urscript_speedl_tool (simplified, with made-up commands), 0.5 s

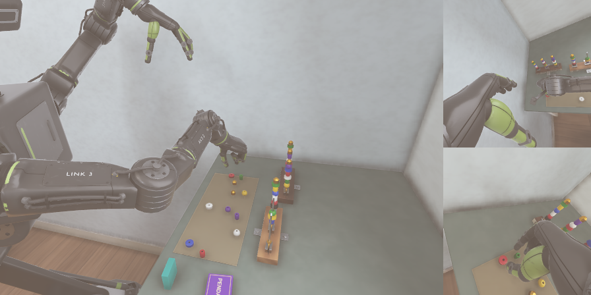R 20 475 783, -7 99 15, 92 1 40, 14, tips 15 26 125, 15 67 125, 7 44 74, -10 40 66, -21 39 59. L -154 106 761, 0 100 0, -97 0 -24, 96, tips 15 12 123, 21 -106 124, 4 -106 125, -13 -107 122, -28 -104 102. Base. Camera 544, -2 47 88, 100 4 0

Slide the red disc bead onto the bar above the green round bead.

right: speedl(in_tool([0.005, 0.001, 0.044, 0.00, 0.00, 0.00]), a=5)
right: rq_move(217)
right: set_thumb([0.000, 0.000, 0.000])
right: set_index([0.000, 0.000, 0.000])
right: set_middle([0.000, 0.000, 0.000])
right: set_ring([0.000, 0.000, 0.000])
right: set_little([0.000, 0.000, 0.000])
left: speedl(in_tool([0.001, 0.000, 0.000, 0.00, 0.00, 0.00]), a=5)
left: rq_move(0)
left: set_thumb([0.000, 0.000, 0.000])
left: set_index([0.000, 0.000, 0.000])
left: set_middle([0.000, 0.000, 0.000])
left: set_ring([0.000, 0.000, 0.000])
left: set_little([0.000, 0.000, 0.000])
set_base([0.000, 0.000, 0.000])
